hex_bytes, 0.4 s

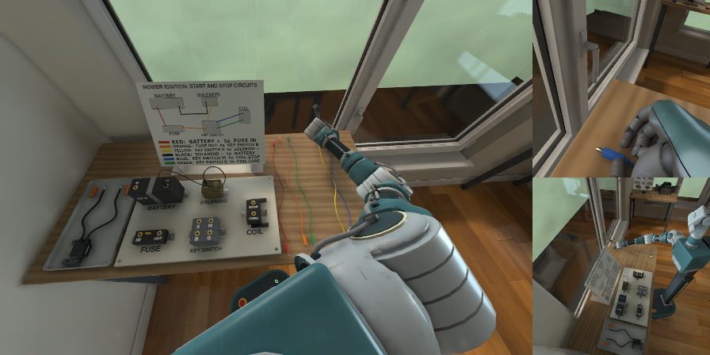R 285 643 629, -5 89 45, 100 0 10, 5, tips 18 33 107, 18 62 108, 6 44 74, -10 40 66, -21 39 59. Base. Head -29 57. Camera 645, 0 84 54, 100 0 0

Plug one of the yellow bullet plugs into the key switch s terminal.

80E7FA7E5800800800FF78068167F47FF7C4802800800800800800800800800800800800800800800
